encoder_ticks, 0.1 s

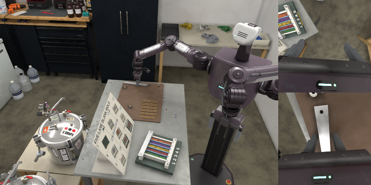R joints 84 111 -121 61 -58 19 106, 83 -751 21, 0 0 -100, 89 47 0, 43. L joints 146 14 -132 84 -76 56 146, 511 123 404, 0 0 -100, 0 100 0, 110. Torso joints 938. Base. Camera 1259 277 1162, -59 -51 -62, -65 76 -1
3006,3316,674,2738,1385,2263,3258,43,3711,2206,549,2999,1178,2682,3704,110,938,0,0,2048

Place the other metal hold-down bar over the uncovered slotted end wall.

3006,3313,673,2736,1384,2264,3258,3,3711,2205,549,2998,1178,2682,3704,110,938,0,0,2048
